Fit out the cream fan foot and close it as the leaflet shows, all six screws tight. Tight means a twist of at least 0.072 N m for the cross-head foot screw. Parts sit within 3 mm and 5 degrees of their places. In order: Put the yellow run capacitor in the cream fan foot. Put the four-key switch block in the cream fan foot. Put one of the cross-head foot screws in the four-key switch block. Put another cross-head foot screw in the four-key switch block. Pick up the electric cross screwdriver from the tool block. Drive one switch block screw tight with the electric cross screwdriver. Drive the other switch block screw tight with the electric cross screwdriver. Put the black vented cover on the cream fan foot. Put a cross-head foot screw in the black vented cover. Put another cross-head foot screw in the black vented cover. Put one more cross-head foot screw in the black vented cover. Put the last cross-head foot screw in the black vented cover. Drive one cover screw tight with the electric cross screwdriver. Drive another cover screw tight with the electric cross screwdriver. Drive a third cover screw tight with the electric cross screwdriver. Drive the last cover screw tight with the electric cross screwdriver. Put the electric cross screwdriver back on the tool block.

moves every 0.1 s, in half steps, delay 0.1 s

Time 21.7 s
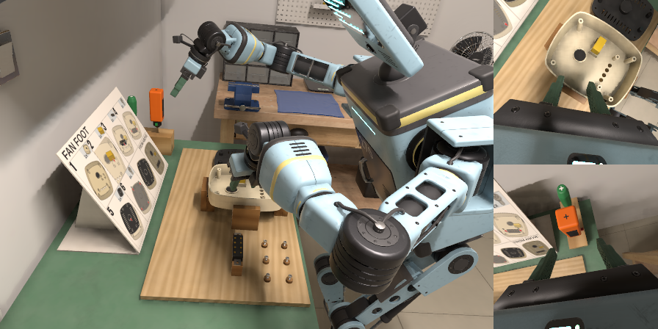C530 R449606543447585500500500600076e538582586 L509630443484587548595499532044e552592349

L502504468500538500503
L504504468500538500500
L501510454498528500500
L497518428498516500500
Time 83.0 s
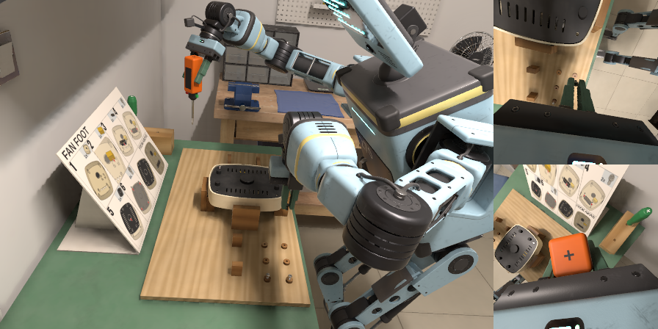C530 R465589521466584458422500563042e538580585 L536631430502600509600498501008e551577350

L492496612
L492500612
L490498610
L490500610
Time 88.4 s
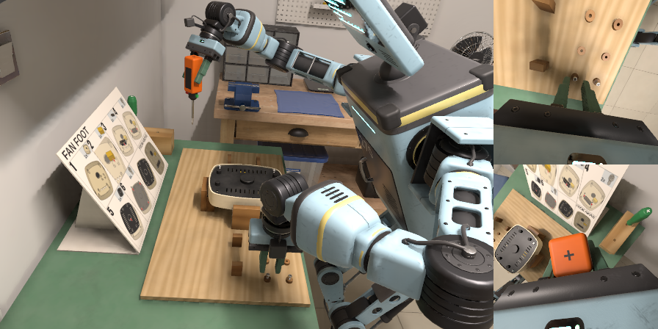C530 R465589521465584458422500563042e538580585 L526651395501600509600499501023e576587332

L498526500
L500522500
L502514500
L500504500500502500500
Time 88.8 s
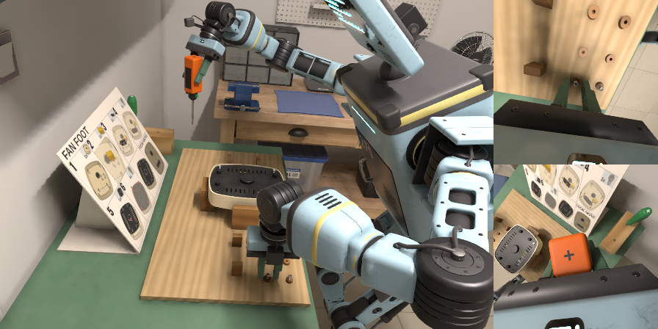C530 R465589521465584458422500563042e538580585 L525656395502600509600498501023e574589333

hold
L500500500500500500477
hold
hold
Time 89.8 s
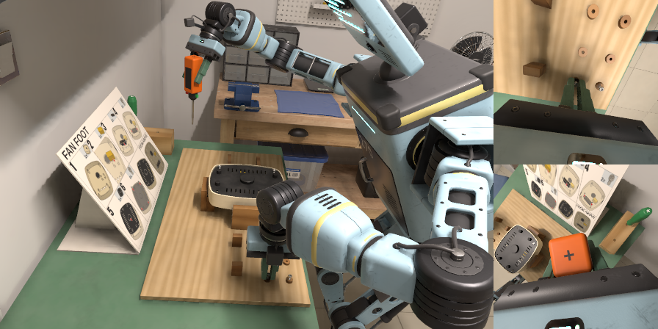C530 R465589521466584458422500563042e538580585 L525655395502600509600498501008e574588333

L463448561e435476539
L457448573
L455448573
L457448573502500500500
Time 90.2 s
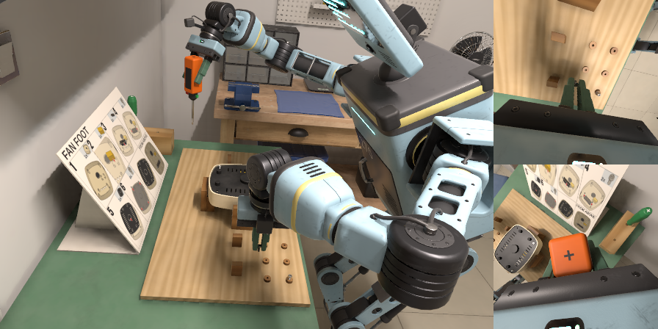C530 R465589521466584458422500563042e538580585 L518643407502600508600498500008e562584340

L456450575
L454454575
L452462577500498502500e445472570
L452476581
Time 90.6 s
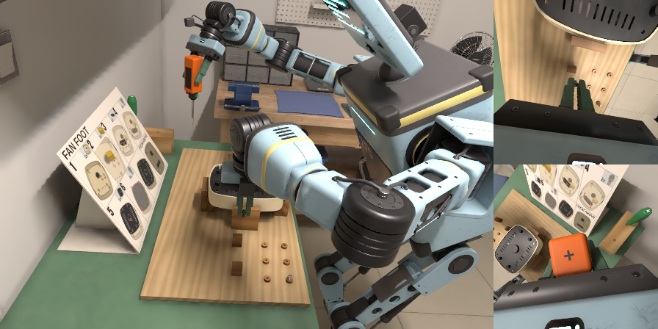C530 R465589521465584458422500563042e538580585 L508632423503600509600497500008e549579353

L450488583
L450498583
L450504579
L468518552
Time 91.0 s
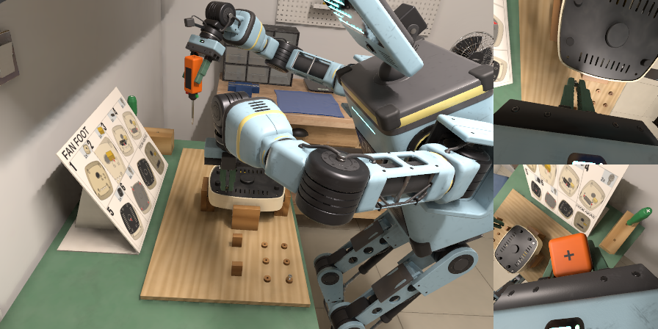C530 R465589521466584458422500563042e538580585 L498629441502600509600497501008e537577370

L486530523
L496526506
L498512500
hold
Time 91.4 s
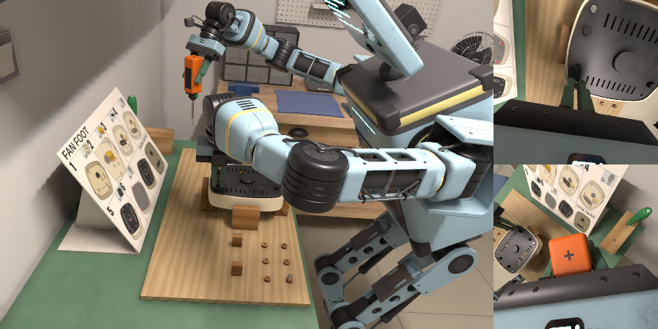C530 R465589521466584458422500563042e538580585 L493633448502600509600498501008e534579378

hold
hold
hold
L500502496
L500504496
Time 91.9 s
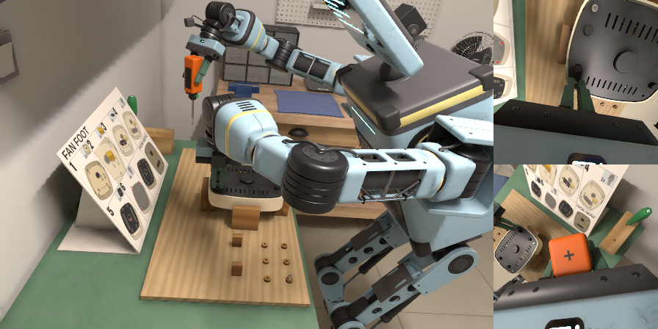C530 R465589521465584458422500563042e538580585 L493634448502600509600498501008e534579378

L500506498
L500506500
L500506500
L500506500
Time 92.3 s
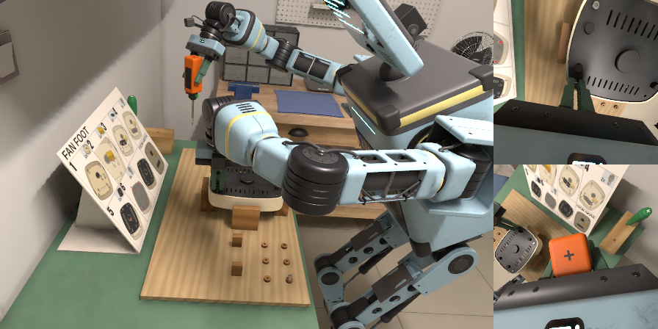C530 R465589521465584458422500563042e538580585 L493635448502600509600498501008e534580378

L500504500
hold
hold
L500506498
L500508498500500500512
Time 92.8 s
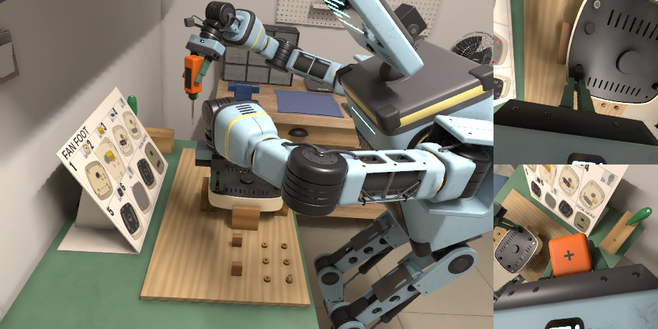C530 R465589521465584458422500563042e538580585 L493636448502600509600498501008e534580378

L500508498
hold
hold
L500498500
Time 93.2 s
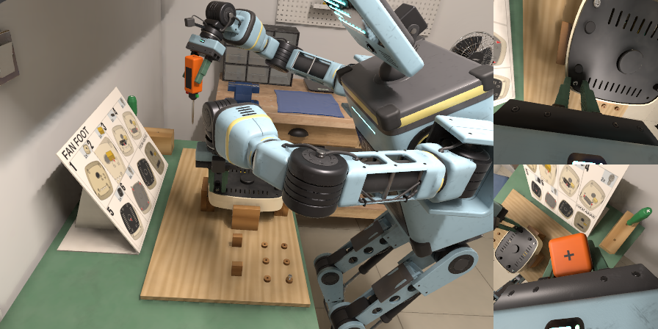C530 R465589521465584458422500563042e538580585 L493637448502600510600498501020e534581378

L500478498
L507456492
L531460466500500502503
L555482440500500500504
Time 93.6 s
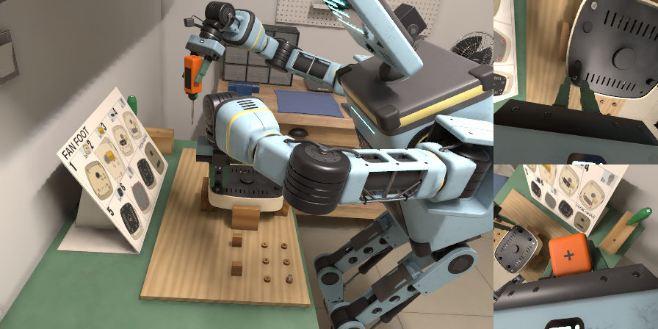C530 R465589521466584458422500563042e538580585 L494631446501600509600498501020e534579377

L566500425e544496415
L568512423e553502412
L568522423500500500500e558508414
L568530423
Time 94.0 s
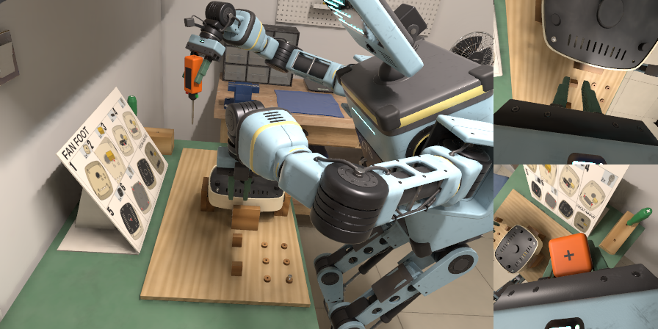C530 R465589521466584458422500563042e538580585 L508632430501600509600499501024e543578360

L566532423
L566536423
L566536425
L566536425
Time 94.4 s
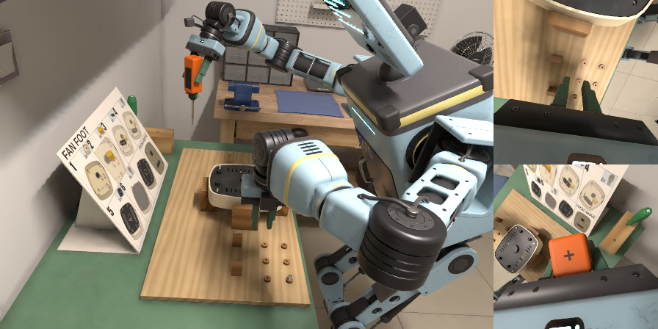C530 R465589521466584458422500563042e538580585 L522639413501600509600499501024e558581343

L564534424
L561534428498502498500
L546536449
L526536470
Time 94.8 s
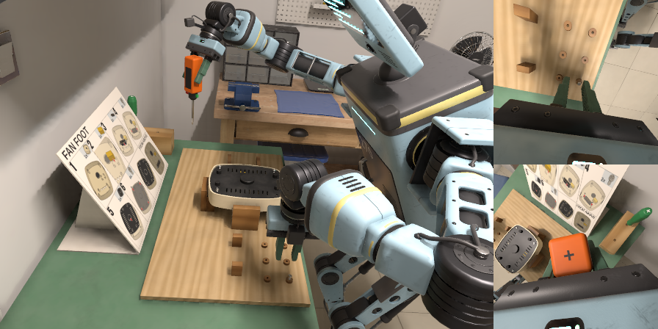C530 R465589521465584458422500563042e538580585 L536646398501600509600499501024e578586331

L511524487
L502510494e504496498
L500502500
hold
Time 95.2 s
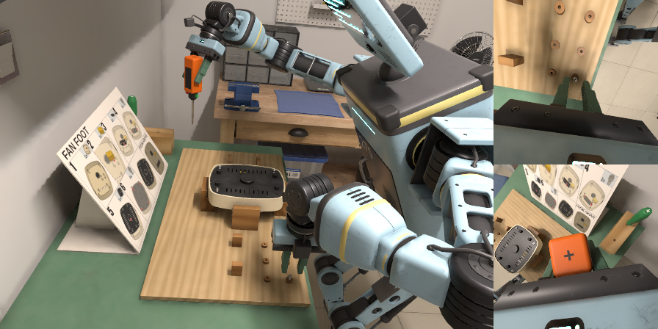C530 R465589521465584458422500563042e538580585 L538650395501600509600499500024e583587329

hold
hold
L500514498
L500526496
L500528496
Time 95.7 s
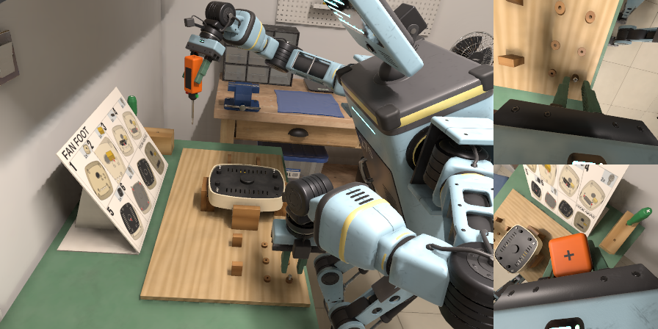C530 R465589521465584458422500563042e538580585 L538652395501600509600499500024e583587329

L500524498
hold
L502504502
hold
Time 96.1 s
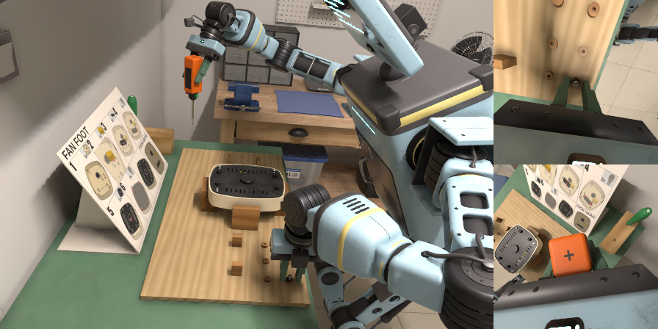C530 R465589521466584458422500563042e538580585 L538657395502600509600498501024e582589329

L500500500502500500476
hold
hold
hold
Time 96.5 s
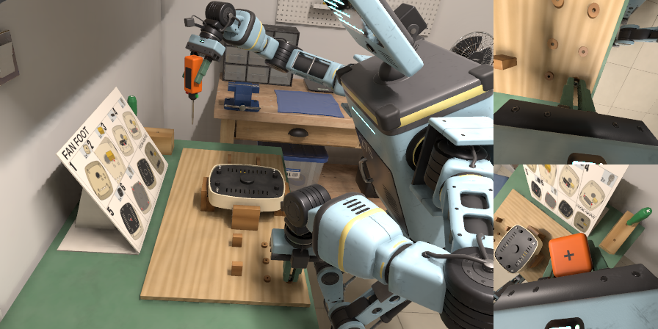C530 R465589521465584458422500563042e538580585 L538657395501600510600499501009e583589329

hold
hold
L500474504
L499450516
L495440544502500502500
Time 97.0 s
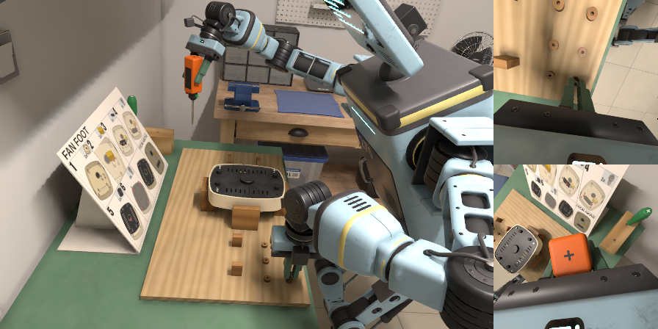C530 R465589521466584458422500563042e538580585 L538653395501600510600499501008e583588329

L493442572e438476528
L492440586e419470542
L492442586e420468546
L492442584
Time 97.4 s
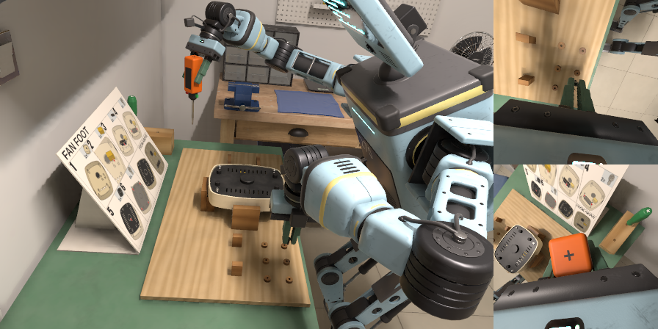C530 R465589521466584458422500563042e538580585 L536640411501600510600499500008e571583334

L492444586
L491458592
L489474597
L489488601e427482589
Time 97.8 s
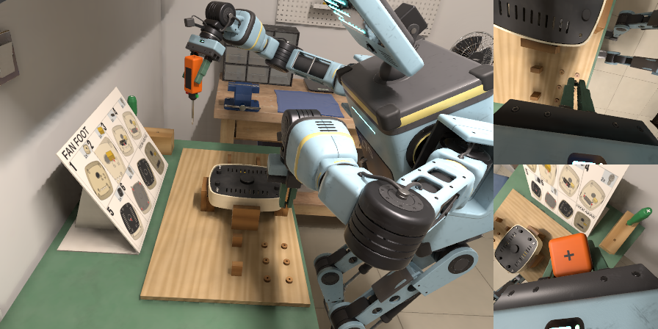C530 R465589521466584458422500563042e538580585 L534629433501600510600499500008e550576352

L491500596e440484584
L495518566500500502500
L498530532
L499526508
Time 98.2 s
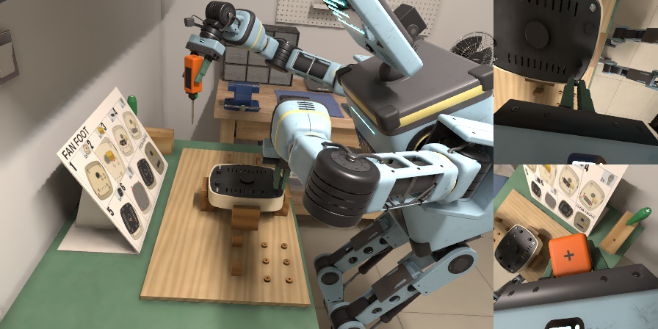C530 R465589521465584458422500563042e538580585 L533631447500600509600499500008e541574365

L500512500
hold
hold
hold
hold
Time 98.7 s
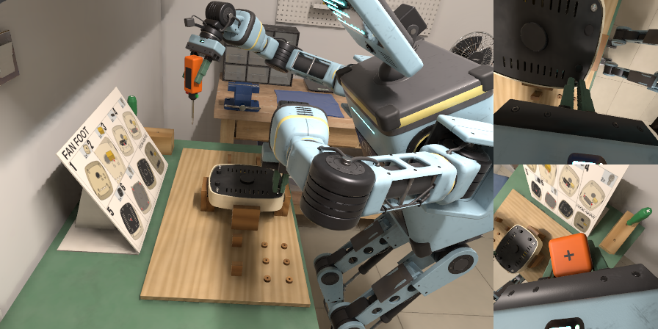C530 R465589521465584458422500563042e538580585 L533634447500600510600500501008e540577365

L498502498
L496504498
L496506498
L498504500
L500506500
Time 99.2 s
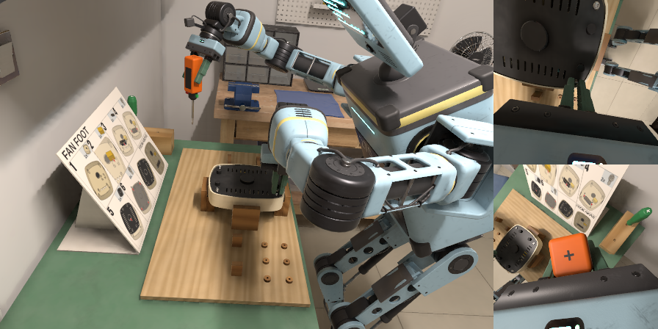C530 R465589521465584458422500563042e538580585 L532635447500600510600500500008e540577365

L502506500
L502508500
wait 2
L502502500
L502496500
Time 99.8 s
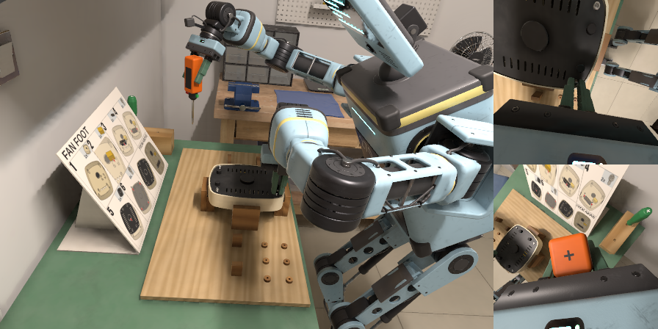C530 R465589521465584458422500563042e538580585 L532635447500600510600500501008e540577365

hold
L500496500
hold
hold
hold
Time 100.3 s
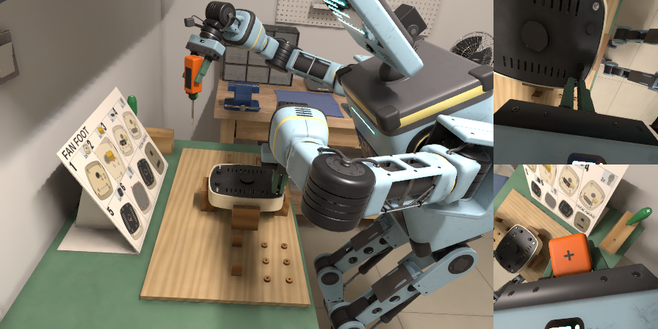C530 R465589521465584458422500563042e538580585 L532634447500600510600500500008e540577365

hold
L498500500
L498502500
L500504500
L500506500
L500508500
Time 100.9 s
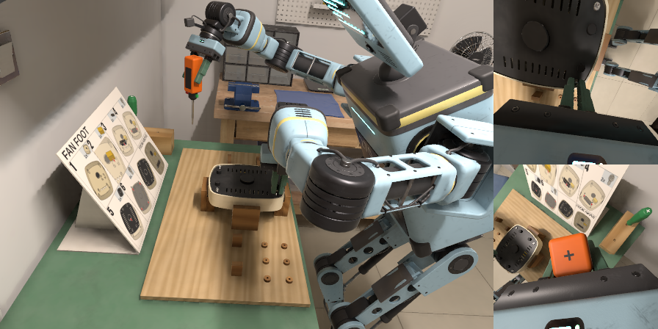C530 R465589521465584458422500563042e538580585 L532635447500600510600500500008e540577365

hold
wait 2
L500500500
L500496500
L500494500
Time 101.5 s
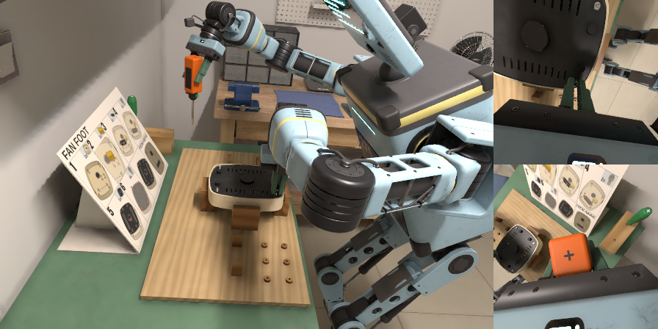C530 R465589521466584458422500563042e538580585 L532635447500600510600500500008e540577365

hold
hold
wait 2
L504500500
L506500500
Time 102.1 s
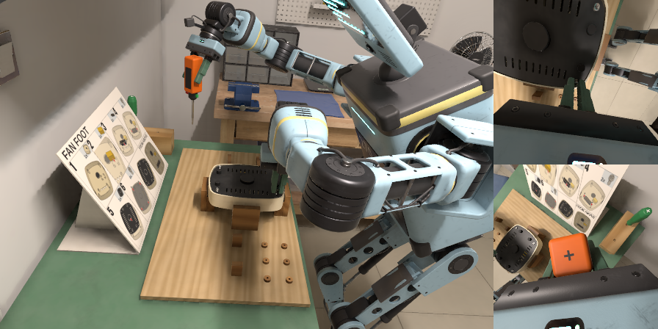C530 R465589521465584458422500563042e538580585 L532634447500600510600500500008e540577365

L504502500
L502504500
L500508500
L500508500
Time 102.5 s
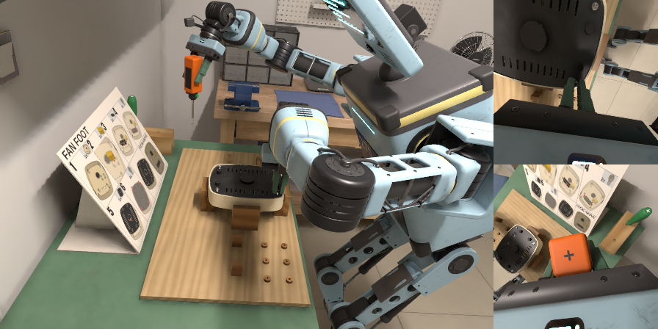C530 R465589521465584458422500563042e538580585 L533634447500600510600500501008e540577365

hold
hold
hold
L500504500
L498508500500500500512
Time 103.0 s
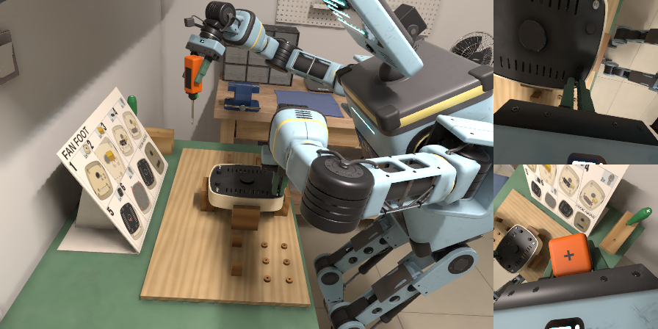C530 R465589521465584458422500563042e538580585 L532635447500600510600500500008e540578365

hold
L500502500
hold
R504498498 L502498500
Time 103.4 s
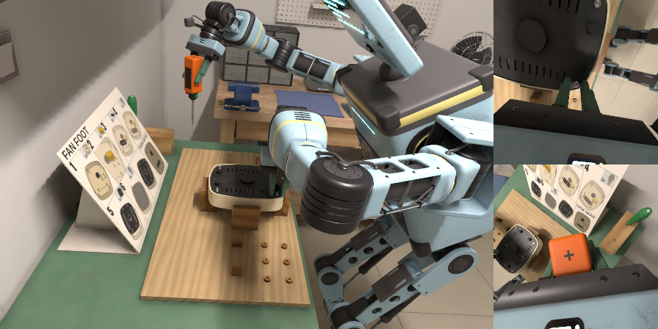C530 R465589521465584458422500563042e538580585 L532636447500600510600500500020e540578365

R523498484500496500500 L502476500
R545498467500490500500 L498452498502500500500
R568498451500486500500 L493456489514500501503
R583498438500482500500 L487472483526500500505
